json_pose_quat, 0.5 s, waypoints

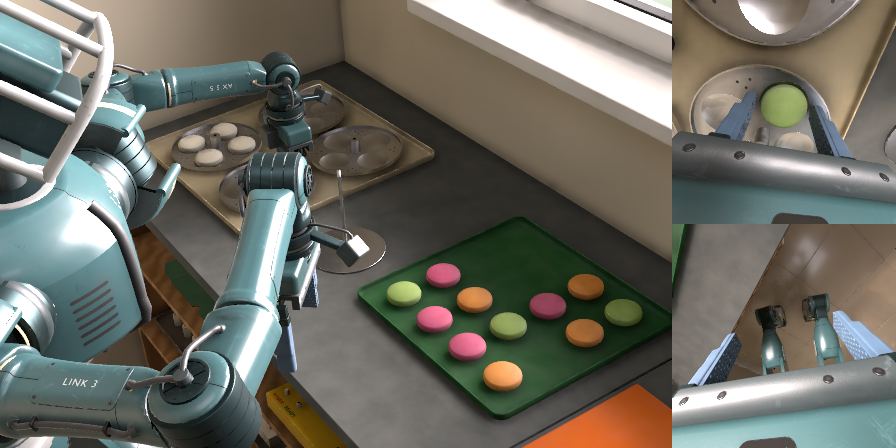R 353 -1 994, 0 0 -100, 0 -100 0, 110. L 169 672 787, 1 0 -100, 60 -80 1, 64. Base. Camera 668 -983 1824, -21 81 -55, 98 19 -9
{"right": {"position": [0.353, -0.001, 0.994], "rotation": [0.000, -1.000, 0.000, 0.000], "gripper": 0.110}, "left": {"position": [0.169, 0.672, 0.787], "rotation": [0.004, 0.948, 0.319, 0.004], "gripper": 0.064}, "base": [0.000, 0.000, 0.000]}

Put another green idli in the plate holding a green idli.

{"left": {"position": [0.207, 0.650, 0.832], "rotation": [0.003, 0.948, 0.319, 0.004]}}
